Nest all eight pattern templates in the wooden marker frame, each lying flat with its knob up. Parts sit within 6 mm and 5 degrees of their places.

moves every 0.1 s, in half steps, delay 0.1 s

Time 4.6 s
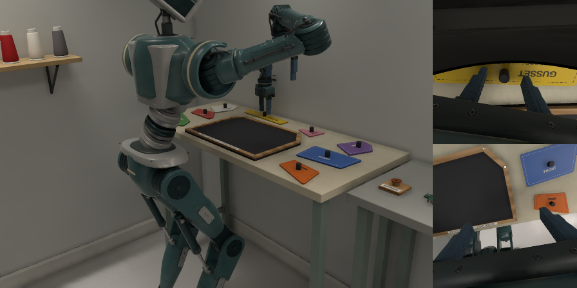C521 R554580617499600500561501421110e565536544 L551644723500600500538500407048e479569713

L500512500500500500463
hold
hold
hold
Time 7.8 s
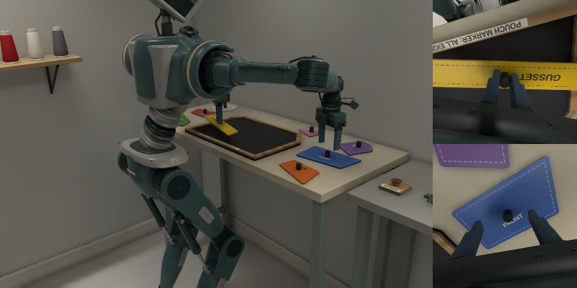C521 R593638589499600500538500407075e561560526 L495633658499600500472500596017e467551722

L478524476500464500500
L489520488500482500500
L496516494
L500508500500498500500
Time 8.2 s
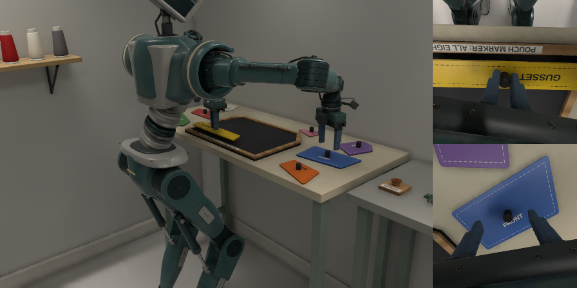C521 R593638589499600500538500407075e561560526 L492638655499600500457500590017e470555721

L500502500
hold
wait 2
R496516494500500500460 L498508499
R492532491500500500460 L494516498
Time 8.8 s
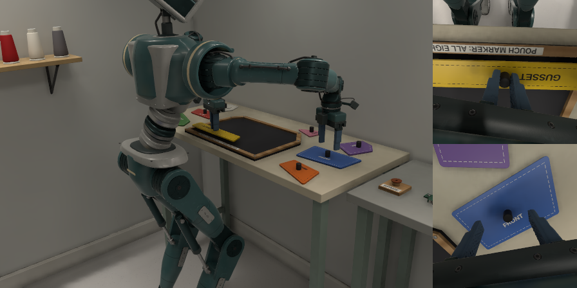C521 R593638589499600500538500407075e561560526 L491638655499600500456500590017e470556721

R494542492500500500460 L494520498
R499536496500500500460 L498520499e505506497
R501524498500500500460 L497516501
R500510500500500500463 L496508501
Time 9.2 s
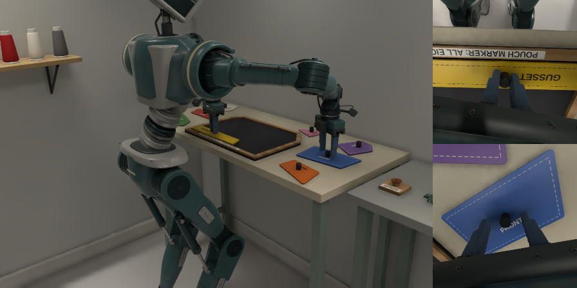C521 R592645588499600500538500407043e561562526 L491642654499600500456500590017e471558720

L494504500
L496504501
hold
R500502500
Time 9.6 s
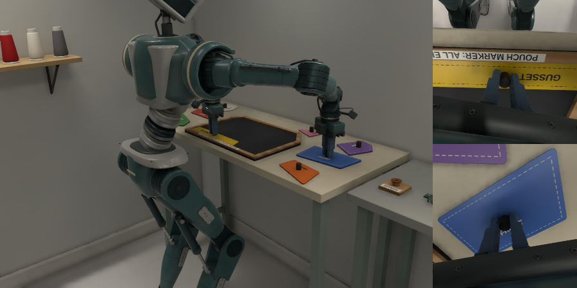C521 R592646588499600500538500407017e561562527 L490643655500600500456500590017e471559721

hold
L500502500
R500500500 L500502500500500500540
R500490500 L500502500500500500540
R498478499 L500498500500500500540
R494460504 L500488500500500500540
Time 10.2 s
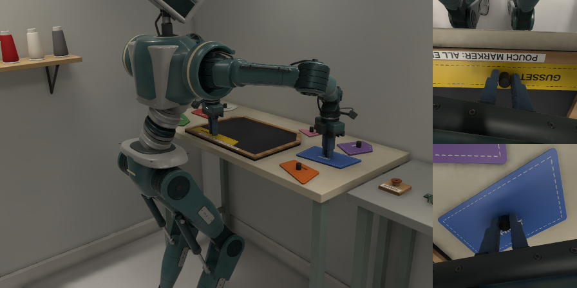C521 R592645588499600499538500407017e561562526 L490643655499600500456500590030e471559721

R487448513 L499478502500500500540
R471446531500502500500e502480507 L500468506500502500500
R453452548 L497460516500504500500
R430468567500502500500 L496456537500506500500
